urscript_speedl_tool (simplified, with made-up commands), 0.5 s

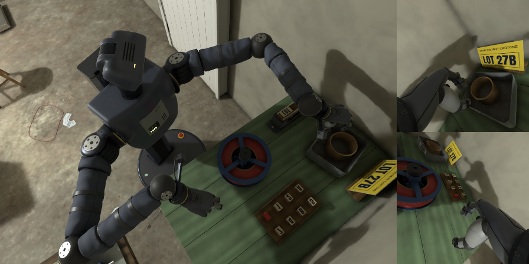R -54 847 115, 0 100 0, 97 0 -26, 62, tips 15 8 124, 24 85 125, 6 85 125, -10 40 66, -21 39 59. L 458 861 385, 24 97 0, -97 24 -1, 31, tips 15 -24 124, 23 -70 126, 6 -69 125, -10 -41 65, -22 -40 58. Base. Camera 1046, -8 91 41, 100 9 0

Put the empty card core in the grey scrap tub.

right: speedl(in_tool([0.000, 0.000, 0.000, 0.00, 0.00, 0.00]), a=5)
right: rq_move(89)
right: set_thumb([0.000, 0.000, 0.000])
right: set_index([0.000, 0.000, 0.000])
right: set_middle([0.000, 0.000, 0.000])
right: set_ring([0.000, 0.000, 0.000])
right: set_little([0.000, 0.000, 0.000])
left: speedl(in_tool([-0.013, 0.010, -0.020, 0.00, 0.00, 0.00]), a=5)
left: rq_move(174)
left: set_thumb([0.000, 0.000, 0.000])
left: set_index([0.000, 0.000, 0.000])
left: set_middle([0.000, 0.000, 0.000])
left: set_ring([0.000, 0.001, 0.002])
left: set_little([-0.001, 0.002, 0.002])
set_base([0.000, 0.000, 0.000])
